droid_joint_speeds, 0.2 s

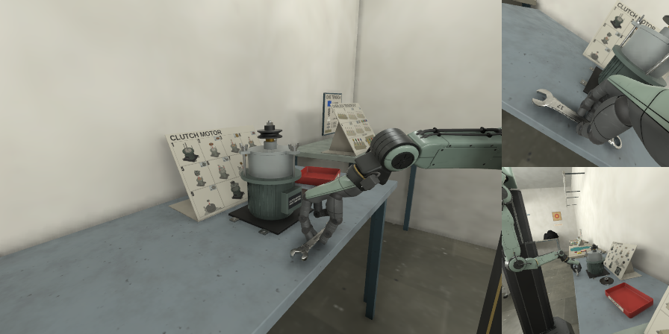R joints -115 -6 98 -24 -58 50, -71 448 26, -10 9 -99, 27 96 6, 11, tips 19 41 148, 31 72 149, 7 71 149, -13 51 67. Torso joints 705. Base. Camera -614 366 337, 88 42 -24, 42 -91 -4

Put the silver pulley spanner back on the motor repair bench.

[-0.01, 0.02, -0.11, -0.03, 0.07, 0.05, 1.00, 0.000, 0.000, 0.000, 0.000, 0.000, 0.000, 0.000, 0.000, 0.000, 0.000, 0.000, 0.000, 0.000, 0.000, 0.000, 0.00]
